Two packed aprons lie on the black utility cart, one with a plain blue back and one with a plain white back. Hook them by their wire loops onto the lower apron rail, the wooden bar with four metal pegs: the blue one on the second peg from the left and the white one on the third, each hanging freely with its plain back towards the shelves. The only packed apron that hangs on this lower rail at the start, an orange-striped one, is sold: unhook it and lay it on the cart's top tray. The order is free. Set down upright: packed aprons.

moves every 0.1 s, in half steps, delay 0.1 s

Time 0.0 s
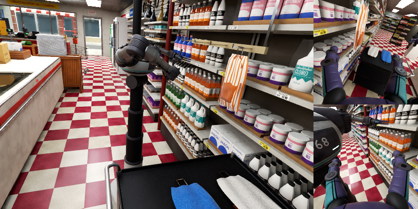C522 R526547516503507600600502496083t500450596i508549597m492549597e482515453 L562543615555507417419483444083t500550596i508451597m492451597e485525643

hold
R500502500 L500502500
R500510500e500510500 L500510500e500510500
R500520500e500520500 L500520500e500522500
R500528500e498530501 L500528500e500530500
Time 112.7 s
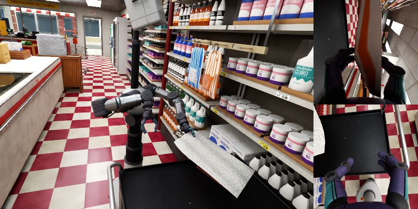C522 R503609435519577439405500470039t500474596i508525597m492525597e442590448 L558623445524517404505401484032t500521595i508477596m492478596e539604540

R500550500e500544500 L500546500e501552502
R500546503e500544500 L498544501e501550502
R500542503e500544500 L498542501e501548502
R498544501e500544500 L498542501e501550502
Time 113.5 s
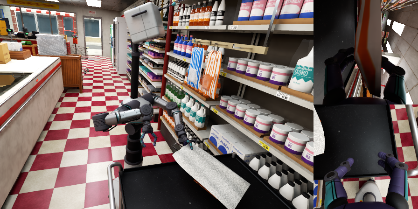C522 R503630434519576439405500470039t500474596i508525597m492525597e442609448 L558643445524517404505401484032t500521595i508477596m492478596e539623540

R500536503e500538500 L498534501e501542502
R501536502e500538500 L498534501e501542502
R500538500e500540500 L498536501e501544502
R498534501e500538500 L500532500e501540502
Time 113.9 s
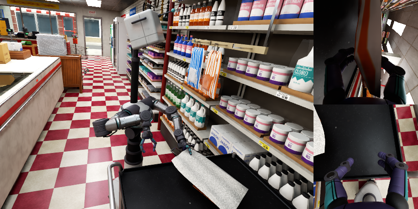C522 R503637434519576439405500470039t500474596i508525597m492525597e442617448 L558651446524517404505401484032t500521595i508477596m492478596e539632540

R498522501e501528502 L500520500e500528500
Re501512502 Le501514502
hold
hold
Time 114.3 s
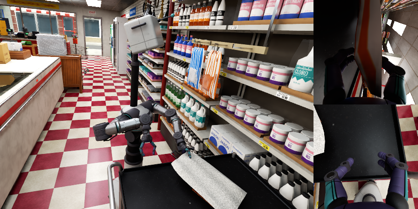C522 R503640435519576439405500470039t500474596i508525597m492525597e442621448 L558653445524517404505401484032t500521595i508477596m492478596e539635540

hold
hold
L498514501
L498530501
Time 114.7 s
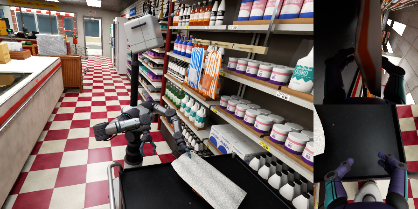C522 R503640435519576439405500470039t500474596i508525597m492525597e442621448 L558656445524517404505401484032t500521595i508477596m492478596e539636540

L500536500496500498500
L500536500
L497534500
L497526500
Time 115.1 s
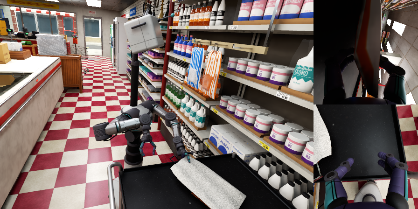C522 R503640435519576439405500470039t500474596i508525597m492525597e442621448 L558663445524515404505401485032t500521595i508478596m492478596e538644540

L500516500
hold
L500500500502500499500
hold
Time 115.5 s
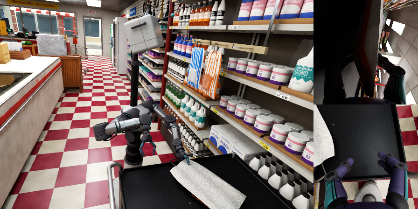C522 R503640435519576439405500470039t500474596i508525597m492525597e442621448 L558665445524515404504401486032t500521595i508477596m492477596e537647540

hold
hold
L500500500503500500500
Lt500478492i500520494m500520495
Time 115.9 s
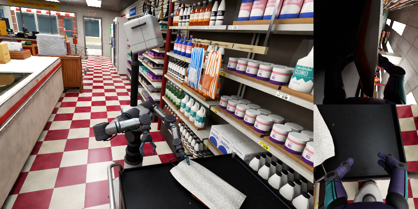C522 R503640435519576439405500470039t500474596i508525597m492525597e442621448 L558665445524516404504401485032t500521595i508477596m492477596e537646540

Lt500501500i500501500m500501500
Li500499500m500499500
Lt500501500
Li500501500
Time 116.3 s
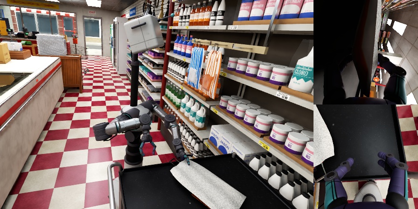C522 R503640435519576439405500470039t500474596i508525597m492525597e442621448 L558665445524516404504401484037t500522595i508474597m492474597e537646539

Lt500501500i500501500m500501500
Lt500506500i500498500m500497500
Lt500507501i500497500m500496500
Li500497500m500496500
L500498503498500501500
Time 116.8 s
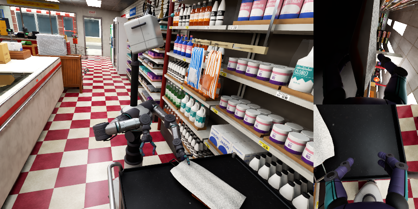C522 R503640435519576439405500470039t500474596i508525597m492525597e442621448 L558665445524516404504401484048t500528596i508469597m492469597e537646539

L497494510
L493490528
L490486540i500503500m500502500
L488484548m500503500
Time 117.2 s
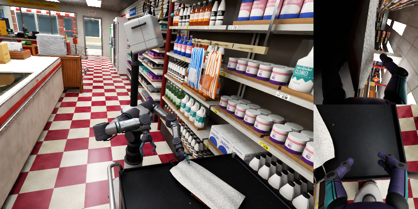C522 R503640435519576439405500470039t500474596i508525597m492525597e442621448 L557663450524516404505401485051t500529596i508467597m492468597e544642545

L487480549i500505500
L487476549m500502500
L487464547i500504499
L490442540
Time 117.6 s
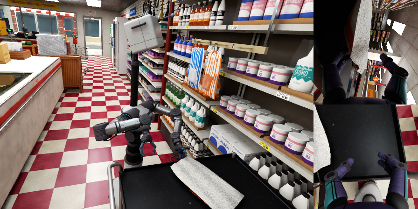C522 R503640435519576439405500470039t500474596i508525597m492525597e442621448 L555659460524516404505401485049t500529596i508468597m492471597e551634554

L490430534
L490428534
L491428531i500500501
L492430530
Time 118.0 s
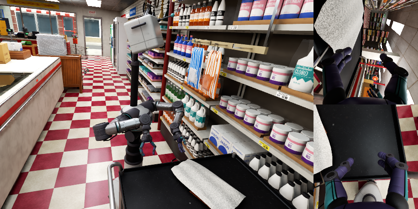C522 R503640435519576439405500470039t500474596i508525597m492525597e442621448 L552642468524516404505401485046t500529596i508473596m492471597e552620562

L493444525
L495462516i500499500
L497478510
L498490504
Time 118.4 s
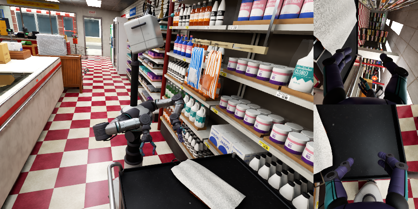C522 R502640435519576439405500470039t500474596i508525597m492525597e442621448 L551633472524516404505401485047t500529596i508471597m492471597e551613566

hold
hold
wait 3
L502500499
hold
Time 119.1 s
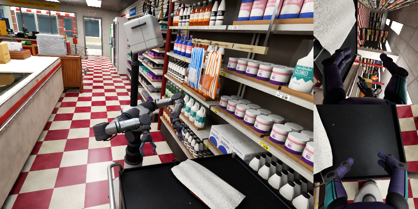C522 R503640435519576439405500470039t500474596i508525597m492525597e442621448 L551633472524516404505401485047t500529596i508471597m492471597e551612566

hold
hold
hold
L501500502
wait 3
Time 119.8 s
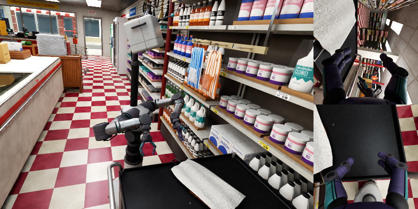C522 R503640435519576439405500470039t500474596i508525597m492525597e442621448 L552633472524516404505401485047t500529596i508471597m492471597e551613566

hold
hold
hold
hold
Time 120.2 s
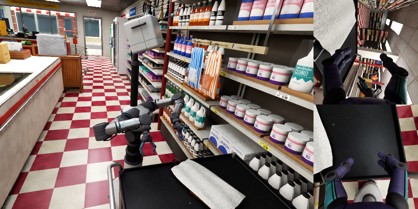C522 R503640435519576439405500470039t500474596i508525597m492525597e442621448 L552633472524516404505401485047t500529596i508471597m492471597e551613566

hold
hold
hold
hold
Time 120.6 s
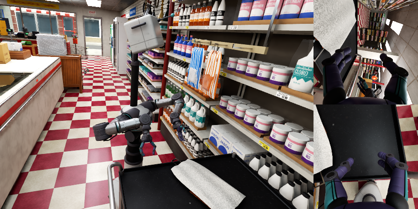C522 R503640435519576439405500470039t500474596i508525597m492525597e442621448 L552633472524516404505401485047t500529596i508471597m492471597e551613566

done
